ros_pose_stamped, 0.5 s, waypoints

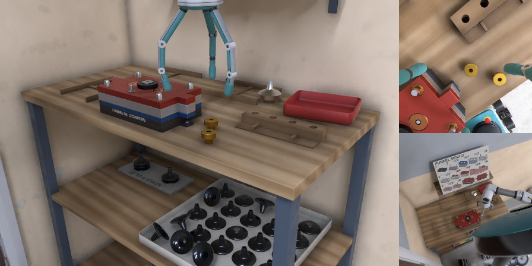R 518 -143 100, 0 0 -100, -87 -49 0, 127, tips 0 -71 200, 60 35 200, -60 35 200. Base. Camera 12 -693 311, 62 68 -39, 74 -68 -2
pose: {position: {x: 0.5185, y: -0.1433, z: 0.1003}, orientation: {x: -0.864, y: 0.503, z: -0.001, w: 0.000}}
gripper: {position: 0.1268}
thumb: {thumb_x: 0.0000, thumb_y: -0.0707, thumb_z: 0.1999}
index: {index_x: 0.0601, index_y: 0.0350, index_z: 0.2001}
middle: {middle_x: -0.0598, middle_y: 0.0347, middle_z: 0.1997}
base: {forward: 0.0000, left: 0.0000, turn_left: 0.000}

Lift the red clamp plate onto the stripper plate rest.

pose: {position: {x: 0.4738, y: 0.0106, z: 0.1086}, orientation: {x: -0.753, y: 0.658, z: -0.002, w: 0.001}}
gripper: {position: 0.1749}
thumb: {thumb_x: 0.0000, thumb_y: -0.0959, thumb_z: 0.1994}
index: {index_x: 0.0831, index_y: 0.0477, index_z: 0.1997}
middle: {middle_x: -0.0829, middle_y: 0.0477, middle_z: 0.1993}
base: {forward: -0.0001, left: 0.0001, turn_left: 0.000}
